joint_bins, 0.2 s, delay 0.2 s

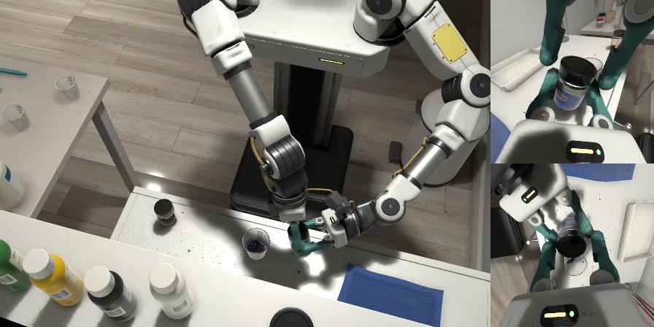R joints -4 60 37 76 -41 35 -53, 558 103 122, 26 26 -93, 93 19 32, 55. L joints 67 116 74 89 -16 28 52, 566 109 90, 54 -83 -14, -81 -46 -36, 39. Torso joints 691. Camera 951 138 1029, -49 -17 -86, -28 96 -3

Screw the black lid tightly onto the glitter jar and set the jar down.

128 128 128 129 129 127 130 111 128 128 128 128 128 128 128 4 128
